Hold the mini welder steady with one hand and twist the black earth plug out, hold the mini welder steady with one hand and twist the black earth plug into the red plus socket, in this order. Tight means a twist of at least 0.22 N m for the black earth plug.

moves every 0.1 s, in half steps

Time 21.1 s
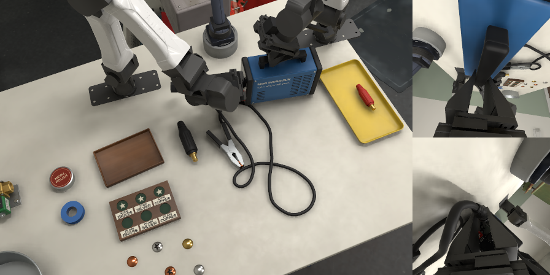C562 R500736415560558555483442580021 L521710412443582492512499401020

R499498502477500495500
R494502501450500492500
R472518499426500497500
R447536497415500507500 L533548526
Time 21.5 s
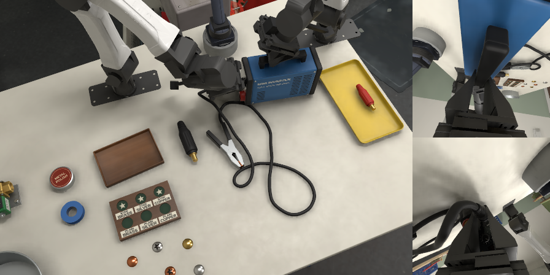C562 R500736415563569536480470593021 L521710412443582492512499401020

R430548491408500514500
R418558483408500522500
R416556479417502523500
R416556475427502525500
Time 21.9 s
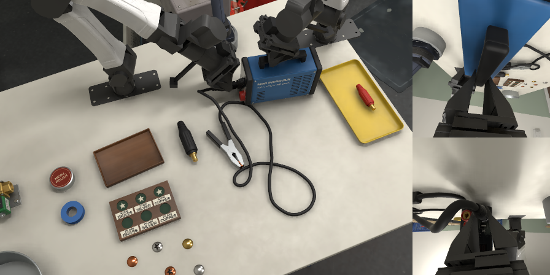C562 R500737414570571499480522596021 L521710412443582492512499401020

R420554470431502527500
R422554466431504527500
R425550461429504526500
R427546458427504525500
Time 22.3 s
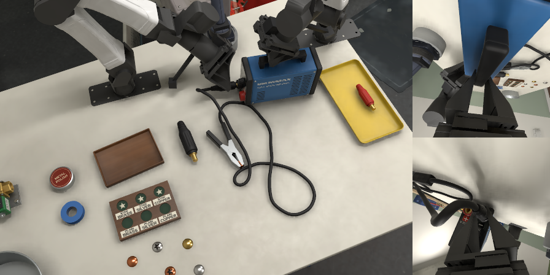C562 R499737413575562476484552584021 L521710412443582492512499401020

R435540456426504524500
R440536452424504522500
R441532451435506523500
hold
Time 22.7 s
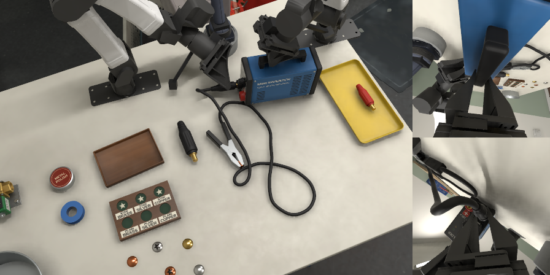C562 R499737413578550462487572568021 L521710412443582492512499401020

hold
hold
R458516469493504519500
R473502483510500506500
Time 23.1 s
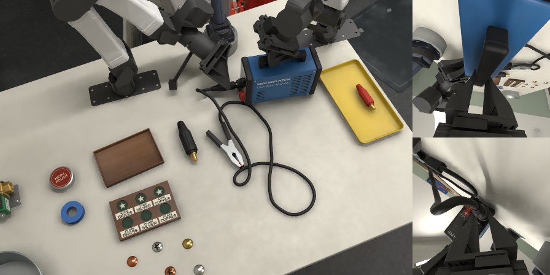C562 R499736413578550464487571570021 L521710412443582492512499401020

R466498486513500506500 L534548524
R462498485505502503500
R467498481
R478494474498500499500
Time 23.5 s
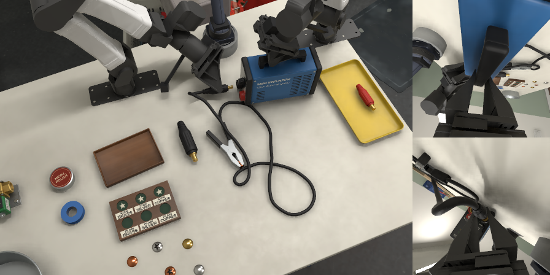C562 R494737411577554466485567573021 L521710412443582492512499401020

R490488463
R501488453499498497500
R511492457
R519496467
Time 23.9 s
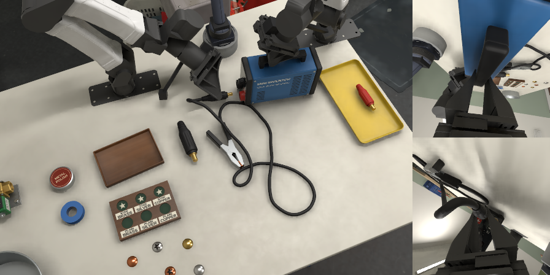C562 R494735404578553467485567573021 L521710412443582492512499401020

R524496482
R527492491
R525488497
hold
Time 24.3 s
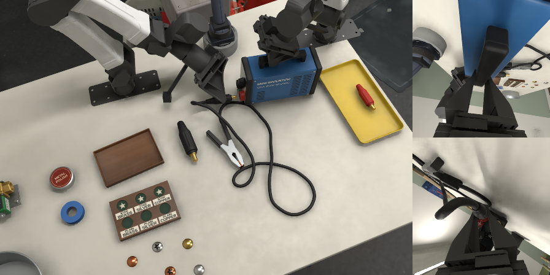C562 R497736403578554467484567573021 L521710412443582492512499401020

hold
hold
R514488500499500494500
R518486502
hold
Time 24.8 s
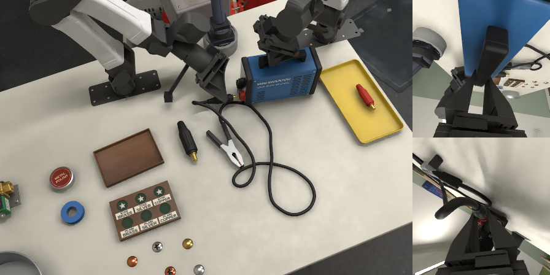C562 R498736404578554467484567572021 L521710412443582492512499401020

R513486499
hold
hold
R513486501500500493500
R519486503
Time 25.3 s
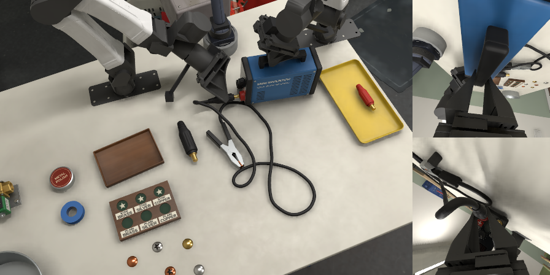C562 R498735404578553468484567573021 L521710412443582492512499401020

R523484505502498494500
R526482507503498492500
R528478511504496491500
R534472514506494487500
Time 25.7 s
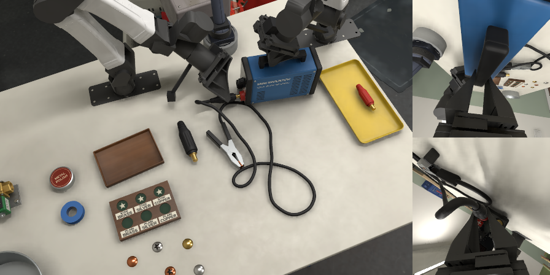C562 R500736404578554468484567573021 L521710412443582492512499401020

R532468513505496484500
R535468513504496483500
R538464515505496482500
R543460518506494480500
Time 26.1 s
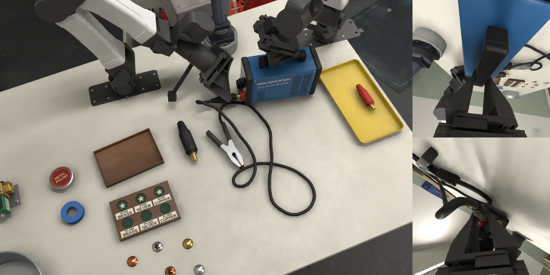C562 R500736404578554468484567573021 L521710412443582492512499401020

hold
hold
hold
R550452522505494474500
R564444529506492468500
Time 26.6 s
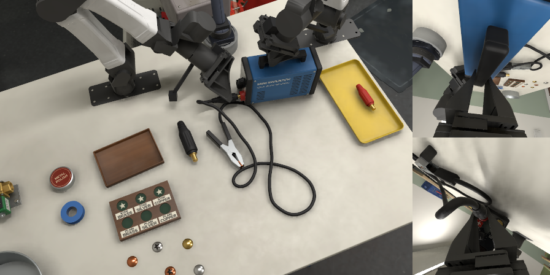C562 R501735404578554468484567573021 L521710412443582492512499401020

R575436534508490465500
R581428537510488462500
R576424537515488462500
R577420532524486463500
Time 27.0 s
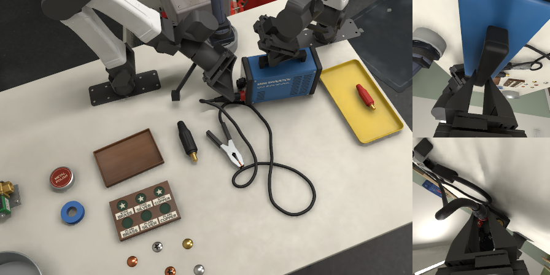C562 R503735405578553467485567572021 L521710412443582492512499401020

R580414530543484463500
R579412525564484467500
R565434518580486482500
R544460509590490496500
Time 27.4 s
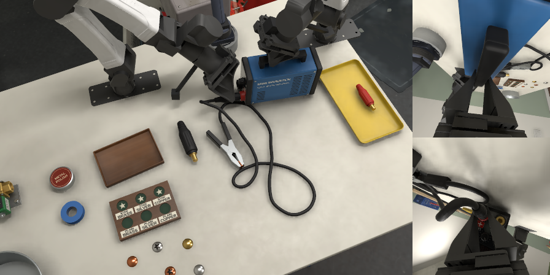C562 R503736404575565483482544588021 L521710412443582492512499401020

R528478508598494503500
R515490507602498511500
R510492506606498513500
R509492508604500512500
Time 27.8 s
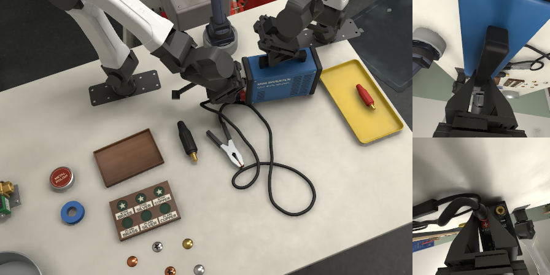C562 R502736405566571525479486597021 L521710412443582492512499401020

R508490505591500511500
R508490505572500506500
R508490505548500502500
hold
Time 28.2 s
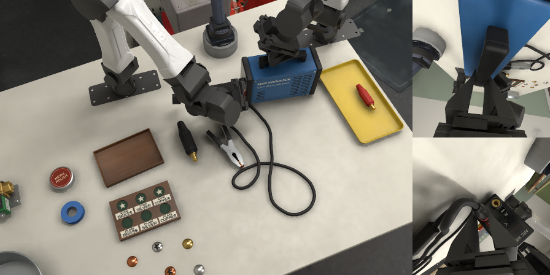C562 R502736405562558553482446582021 L521710412443582492512499401020

hold
R509490504508500495521
hold
hold
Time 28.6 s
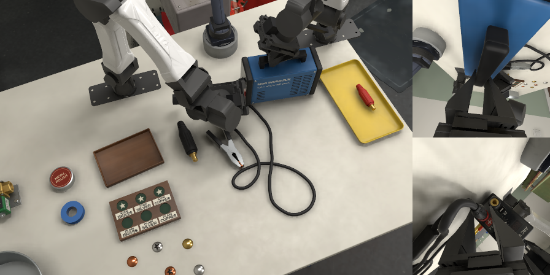C562 R502736405562556555481443580042 L521710412443582492512499401020

hold
R509496501499500497500
R506502502477500495500
R500508500449502494500
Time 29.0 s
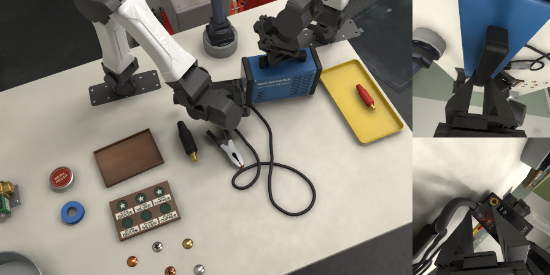C562 R503736406562557553481445582042 L521710412443582492512499401020

R497506501425502487500
R499502497411502483500
R502500494406502480500
R500498493403502481500
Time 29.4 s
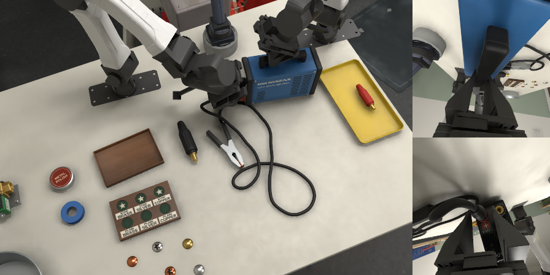C562 R503737406568570520479493597042 L521710412443582492512499401020

R498496492405502482500
R499494490406502480500
R498498492418500483500
R496502495434500488460
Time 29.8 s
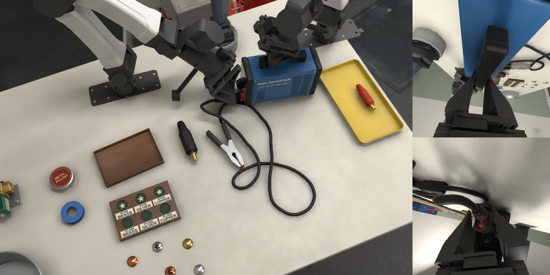C562 R502737404575564482482547587042 L521710412443582492512499401020

R497502498459500493460
R498502499481500497473
R499502502
R499502502502500501500
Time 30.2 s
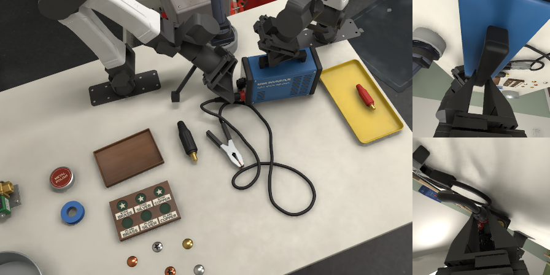C562 R502737404577557471483562577021 L521710412443582492512499401020

R503496502525500502500
R507490504549500505500
R505494508573500511500
R503500509589500517500
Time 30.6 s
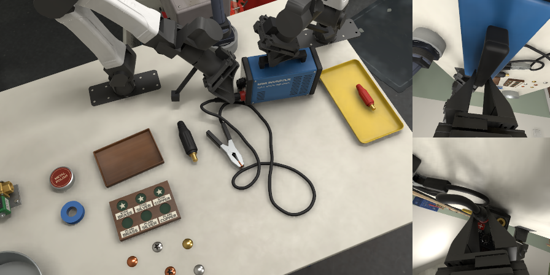C562 R502737404574565484481543589021 L521710412443582492512499401020

R503500509596500517500
R503498509599502516500
R505498508599502516500
R504496505596502517500
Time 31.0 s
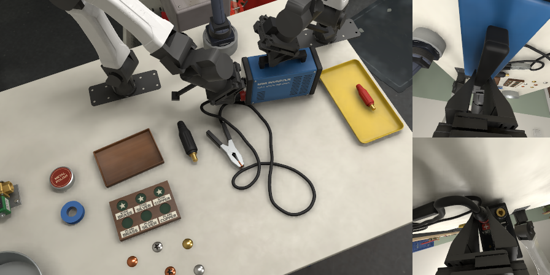C562 R502737405566571524479486597021 L521710412443582492512499401020

R505494503575504513500
R504496500552504507521
R506496499528504504500
R506496499
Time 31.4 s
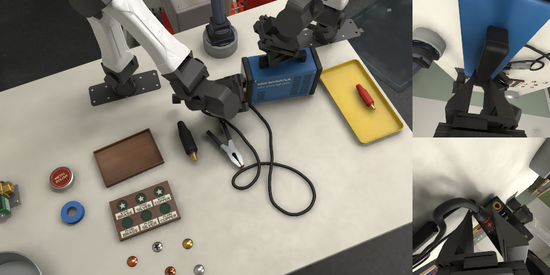C562 R502737405563562548481453586042 L521710412443582492512499401020

hold
R501500498499502502500
R500500500473500494500
R501498498441500488500
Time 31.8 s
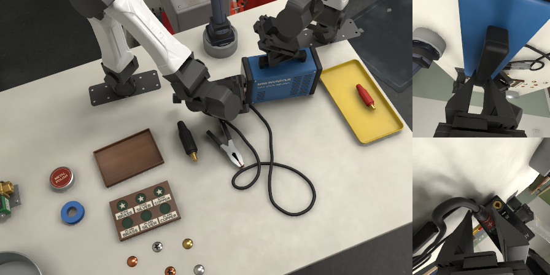C562 R502737405563563546481455587042 L521710412443582492512499401020

R501496498412500482500
R503496495394500477500
R501498491386502477500
R500496493388502478500
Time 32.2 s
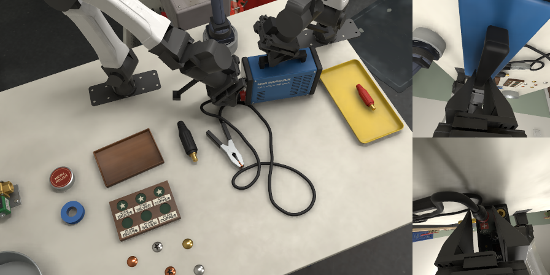C562 R503737405571571506479514597042 L521710412443582492512499401020

R498496492403502481500
R499496494424502485460
R498494499453500489460
R502496501475500494467
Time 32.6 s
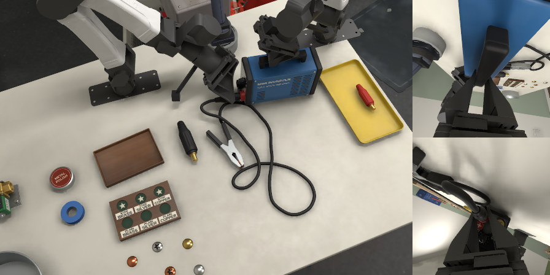C562 R502736404576558472483559579021 L521710412443582492512499401020

R501498503492498497500
R502498501503500499500
R504496505523500501500
R507492507550500504500
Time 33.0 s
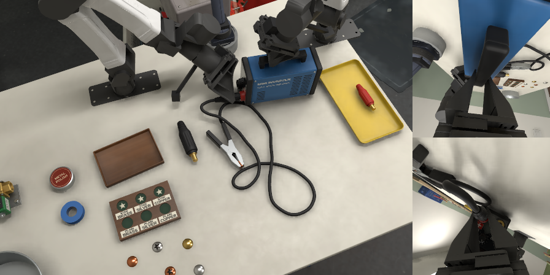C562 R502736404576558472483559579021 L521710412443582492512499401020

R506496509575500510500
R503502509590500515500
R502500511598500518500
R501500510598500518500
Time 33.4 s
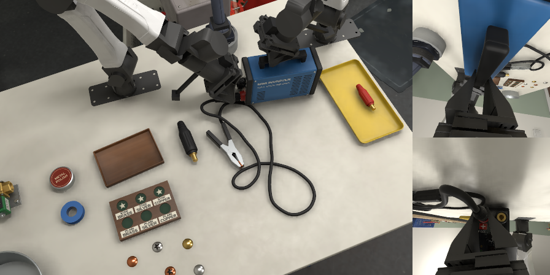C562 R502737404570571504479515597021 L521710412443582492512499401020

R502500508598502518500
R503498507596502517500
R501498506577504514500
R502496504554504508500
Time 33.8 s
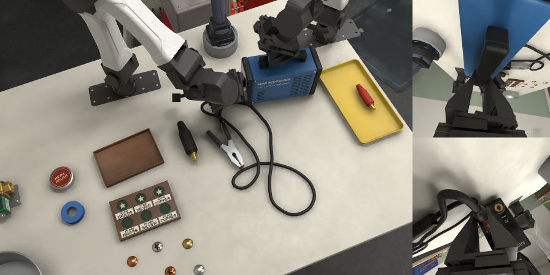C562 R502737405563566541480463591021 L521710412443582492512499401020

R503496502532504506500
hold
hold
R505498503509502501520
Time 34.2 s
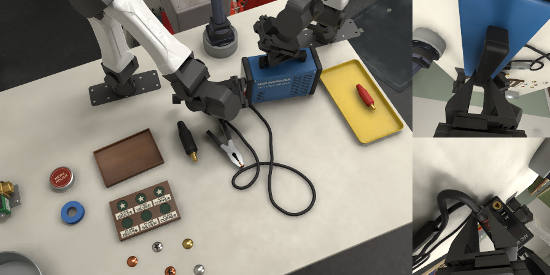C562 R502737405562562548481453586021 L521710412443582492512499401020

hold
hold
R503496502
R501492498501502498500
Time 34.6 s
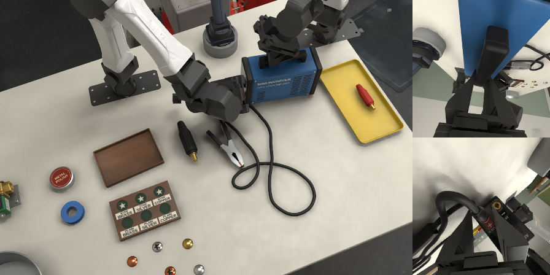C562 R502737406562561549482451585041 L521710412443582492512499401020

R485472486494500498500
R467448477483498496505
R445422482469498497500
R433408497458498499504 L528538523516498482500
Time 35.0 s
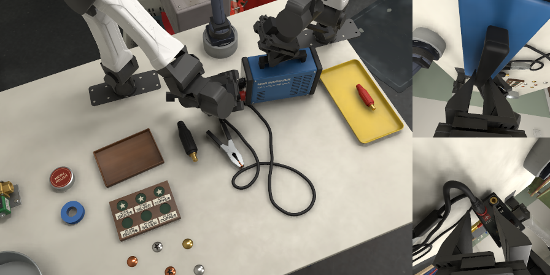C562 R497730403562565544481458589046 L521710412443582492512499401020

R424402511452498500500 L503490499501500498500
R424404515450498501503 L476436478485502516500
R430416517456498502500 L469402471479500522500
R444432514466498502500 L465378466478494524500
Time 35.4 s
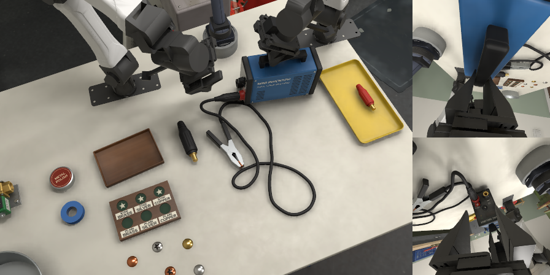C562 R485714405562575525479485597053 L521708412443582492513499401020

R461458508480500501500 L470374454474480526500
R481478504490500501500 L474382445470466528500
L481396438472450529500
L489406429473436530500
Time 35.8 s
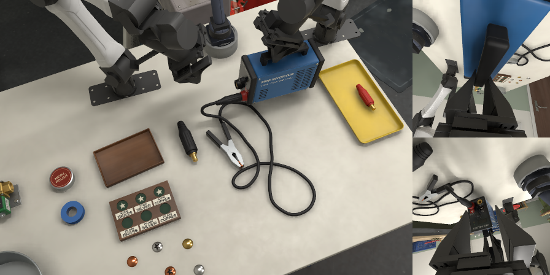C562 R480709406561577519479493598053 L522701408446582479532497405020

L490414423474428529500
L493418415473424528500
L500418412473420528500
L502416411471418527500
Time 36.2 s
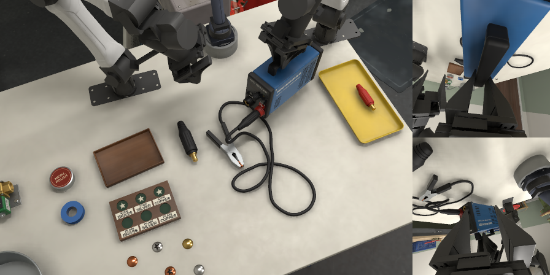C562 R480709406561577519479493598053 L526700401460582460570499428020

L507418414471416527500
L515420414470416524500
L519422415469416523500
L521424416468414520500
